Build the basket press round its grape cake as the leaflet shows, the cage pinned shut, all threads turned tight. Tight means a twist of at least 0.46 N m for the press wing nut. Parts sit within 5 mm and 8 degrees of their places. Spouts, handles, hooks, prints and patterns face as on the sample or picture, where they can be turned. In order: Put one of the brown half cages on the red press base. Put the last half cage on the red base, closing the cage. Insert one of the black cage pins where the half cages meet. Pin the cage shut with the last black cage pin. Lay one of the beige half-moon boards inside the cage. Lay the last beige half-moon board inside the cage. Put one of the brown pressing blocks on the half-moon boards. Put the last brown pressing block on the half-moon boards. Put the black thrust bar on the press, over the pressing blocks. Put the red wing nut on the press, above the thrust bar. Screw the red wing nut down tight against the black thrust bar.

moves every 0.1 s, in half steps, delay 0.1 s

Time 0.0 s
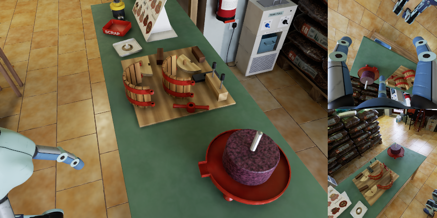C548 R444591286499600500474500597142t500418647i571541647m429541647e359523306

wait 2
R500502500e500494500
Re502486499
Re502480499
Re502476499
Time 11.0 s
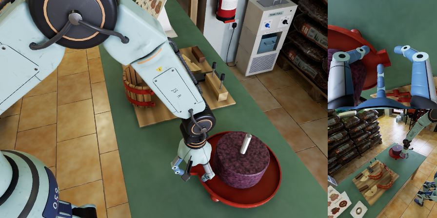C548 R517668338503600499435503576059t500459647i534520647m471511645e468532329

R497508500m459535496
R502508503t500499501m460535496
R501508504m459534495
Rt500496501
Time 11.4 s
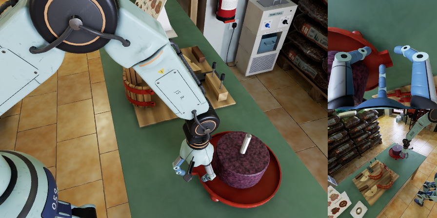C548 R518668337501600499437502578057t500463647i534520647m473517646e469533329

Rt500495501
Rt500494501
R496506508
R502500506t500493501m458530495
R506492505
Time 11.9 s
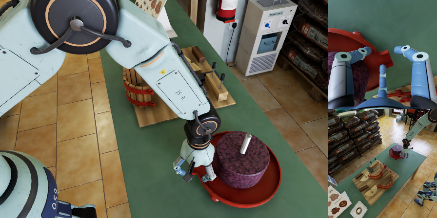C548 R518668337501600499438501579057t500462646i534520647m473518646e469534328

R506478508t500494501m458528495
R503468510t500499500
R501442504t500503500m514487503
R493424510501496502500m529477505
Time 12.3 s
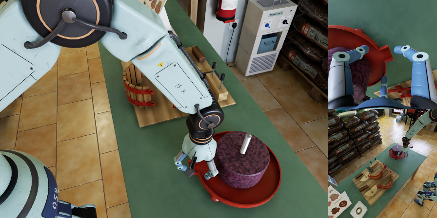C548 R519662338500600500439500580093t500457647i534520647m433545642e468531328

R470436544500486503500m529478504
R448460581498476504500t500501499m517487500
R439478600499472506500
R438488601502470506500
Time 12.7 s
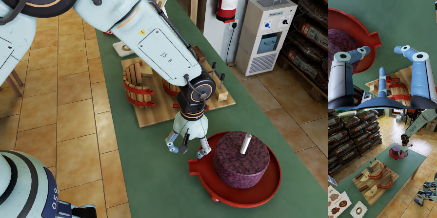C548 R512650350499600499430500571066t500460647i534520647m463521647e459522332

R436492599502470506500
R436494599502470506500
R438496601502470506500
R438498601502470506500
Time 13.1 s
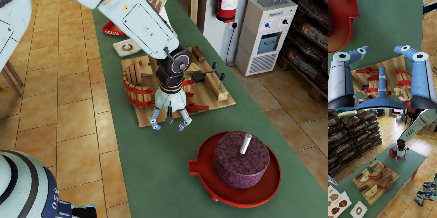C548 R498648372495600499416496554064t500460646i534520647m465520647e453520342

R436498599502472506500
R438496601504472505500
R439494600504470505500
R436496602504470505500
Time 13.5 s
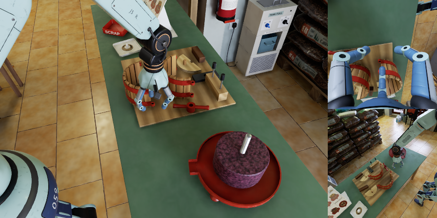C548 R484647394492600499406493534064t500460646i534520647m465520647e447521353

R436496599504472505500
R438496601505470506500
R438496601505470506500
R440496597504472505500
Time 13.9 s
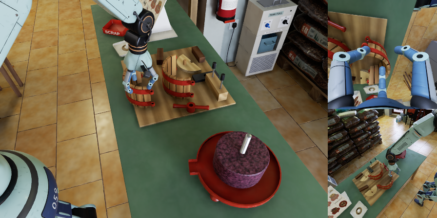C548 R471646416488599498401488512064t500460646i534520647m465520647e441524364

R442496593504474505500
R447496584504476505500
R462498560504482505500
R477500537504490502500
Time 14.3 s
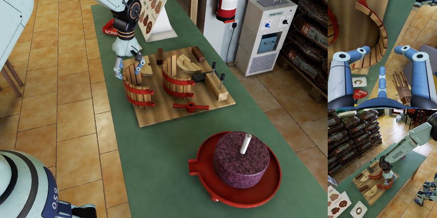C548 R459646435485599497401485492064t500460646i534520647m465520647e436530375

R492500516503496500500
R498500504501498502500
hold
hold
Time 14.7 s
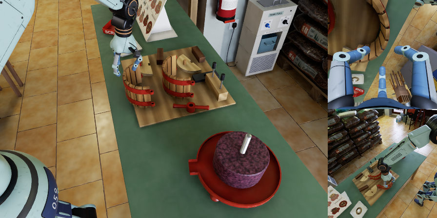C548 R457645438484599498402484489064t500460646i534520647m465520647e434532377

hold
R501510494
R502522489
R501536492
R500544497
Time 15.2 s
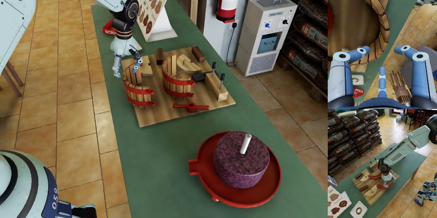C548 R457648437484599498402484489064t500460646i534520647m465520647e435533377

R500542500
R500532500
R500516500
hold
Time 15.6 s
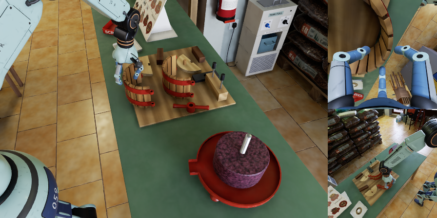C548 R457656437484599498402484489064t500460646i534520647m465520647e436537380

hold
hold
Rt500517501i489494501m511494501
hold
Rt500523497i488493501m512493501
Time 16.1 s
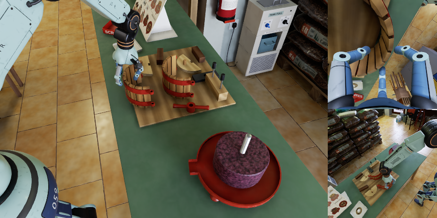C548 R457657437484599498402484489060t500463647i533519647m467519647e437538380

Rt500525492i489493499m512493499
Rt500524491i491495499m510494499
Rt500522491i487492497m514492497
Rt500520490i485491495m515491495
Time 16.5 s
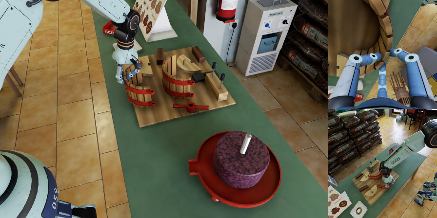C548 R457657437484599498402484489022t500491642i520512648m480513648e436538380

Rt500520490i485488493m515487493
Rt500521489i484484491m515483491
Rt500521488i486481490m512479490
Ri487478490m510476490
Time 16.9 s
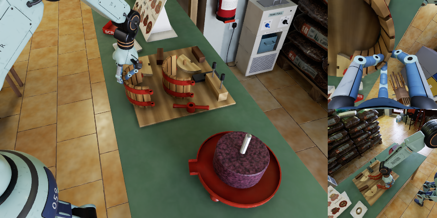C548 R457657437484599498402484489018t500496643i518515649m483515649e437538380

hold
R500498500
R500484500
R500462500
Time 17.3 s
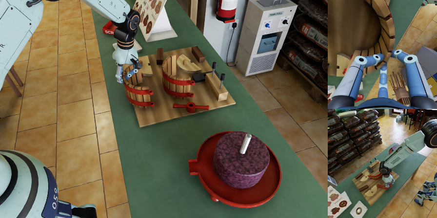C548 R457657437484599498402484489018t500496644i519515649m482514649e436538380

R499426498
R502396499
R510378493499506498500
R520380483498516497500
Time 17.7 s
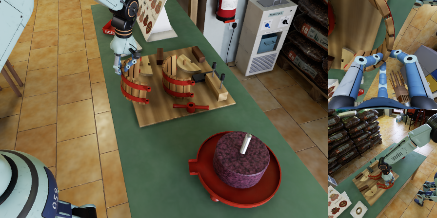C548 R457642437484599498402484489018t500494646i518514649m482512648e434530375

R543402464495536496500
R567430446492554496500
R580458436491564494500
R585474433490568493500
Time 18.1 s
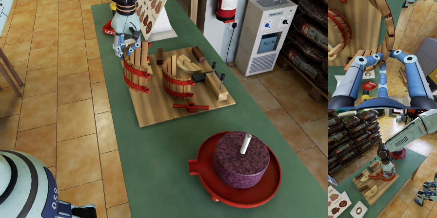C548 R466621429487599499402487514018t500494646i518514649m482512648e433519365

R582480432491568492500
R582482432492568493500
R582482432492566493500
R585482433494566492500
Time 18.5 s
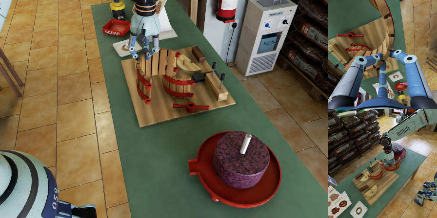C548 R484616415491600499422494562018t500494646i518514649m482512648e438516356

R585482433496568491500
R582482432496568491500
R582482432495568494500
R582482432497568492500
